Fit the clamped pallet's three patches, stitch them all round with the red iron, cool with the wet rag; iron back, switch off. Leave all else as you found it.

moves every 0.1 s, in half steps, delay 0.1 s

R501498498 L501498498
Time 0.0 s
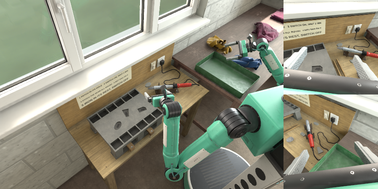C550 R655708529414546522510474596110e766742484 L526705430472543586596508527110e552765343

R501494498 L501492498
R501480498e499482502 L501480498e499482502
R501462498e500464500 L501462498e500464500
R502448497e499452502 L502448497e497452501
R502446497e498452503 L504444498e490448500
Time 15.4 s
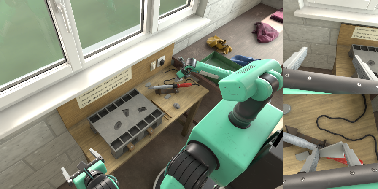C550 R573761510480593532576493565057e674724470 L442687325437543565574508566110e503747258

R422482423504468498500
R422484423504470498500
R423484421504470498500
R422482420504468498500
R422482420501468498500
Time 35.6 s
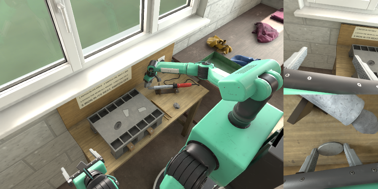C550 R521788523488599510436500423061e611711482 L442687325437543565574508566110e503748258

hold
hold
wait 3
R502478497503500502500
R498454492505500506500
R488434472511498512500
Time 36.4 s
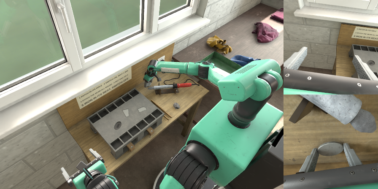C550 R521786523487598512436501423061e612710482 L442687325437543565574508566110e503748258

R476424450513496516500
R469422433513494516500
R465424427511494515500e513490506
R464430425508494513500
R465430420505494511500
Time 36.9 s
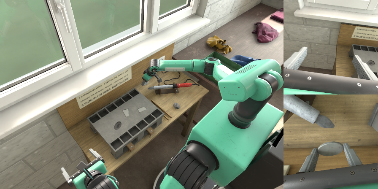C550 R512765506472594521440500420061e621705486 L442687325437543565574508566110e503748258

R463434419502492508500
R459442414501492506500
R454456411501492506500
R451468406499492504500
R449482405499492502500
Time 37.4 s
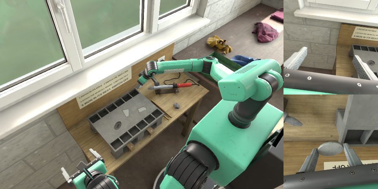C550 R502753485465592521445498416061e615702486 L442687325437543565574508566110e503748258

R449490405499492502500
R447496403497492501500e433514471
R449498405497492501500e430514467
R449500405497492498500e426510464
R449500405498492496500e423506460
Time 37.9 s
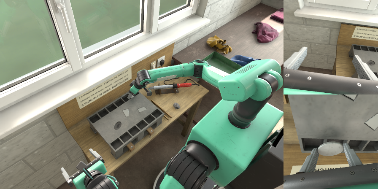C550 R488751460464592517451497413061e599704480 L442687325437543565574508566110e503747258

R448498406496492495500
R447498403496492492500
R449500405495492489500
R450502403495492487500
R449502407495494482500e412494420
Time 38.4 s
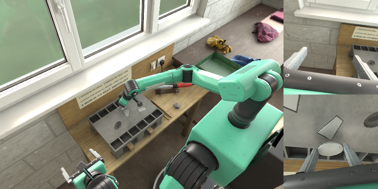C550 R473752435470595511457497410061e578704468 L442687325437543565574508566110e503748258

R452502411495494479500
R461502425495494482500
R474502449496496488500
R490502476497498493500
R498500492
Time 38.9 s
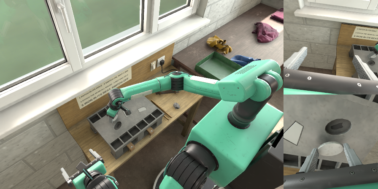C550 R463753416485599506461500408061e558701448 L442688325437543565574508566110e503747258

R503498499
R503496499500500500500
R504498498
R512502486
R522506474
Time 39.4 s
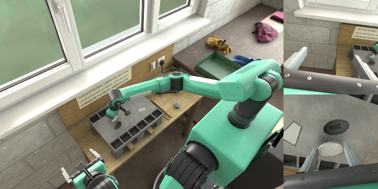C550 R463753416485599506461500408061e558701448 L442687325437543565574508566110e503747258

R531508465
R533510462
R525516471500502500500
R513518485
R506516495
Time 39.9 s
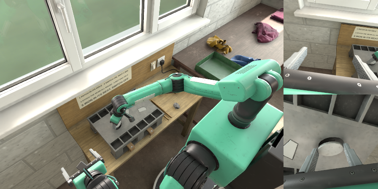C550 R469757408485599506460500408061e560704449 L442687325437543565574508566110e503747258

R504510498500500500512
R503504499
hold
hold
hold
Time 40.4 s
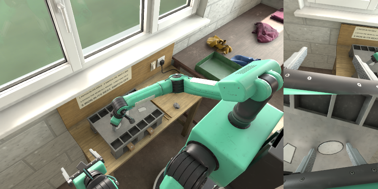C550 R469759407485599507460500408073e560705448 L442687325437543565574508566110e503747258

hold
R503482502499502502500e500502500
R507464505499506502497
R517462514496518502500
R527472521492528504500 L503498502
R536482529491534503500 L503504517495502494500
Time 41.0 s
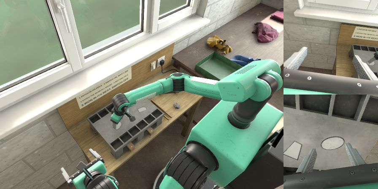C550 R471753409485599506452498412070e561705450 L442687325437543565575508566110e503747258

R537488530489536502500 L505512535489506488465
R537492530491538503500 L510524560481508482500
R539494531489538505500 L519536583474510478500
R542496534489536505500e544528528 L529540600471510478500
R542498534489536502500 L537542602470510480500
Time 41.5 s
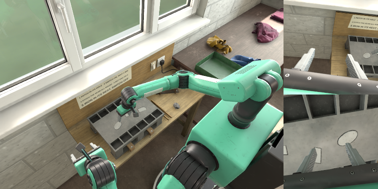C550 R480751417482598502427488433070e571708459 L444694339449560561579506561075e493737254

R539498531492534502500 L541540596474510482500
R536496529492532502500 L541538586477510484500
R534498525491530503500 L540536580479508485500e419416537
R534498525491528503500 L538532572482508488500e434466571
R532498527492528502500 L541530574485508487500e447512602
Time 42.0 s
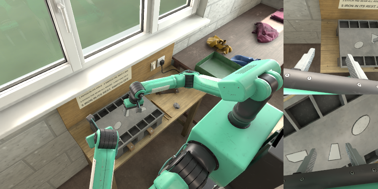C550 R490750425479598498410480462070e585715467 L454706364464581547585507553075e467711260

R536498529492530502500 L547534583483510486500e451516614
R541498533489534502500 L556538592481512485500e451496614
R546498536489536502500 L563540592483512486500e457482606
R546498536489536502500 L567540590486512488500e468490607
R546496536489534502500 L569540586488512489500e477494605
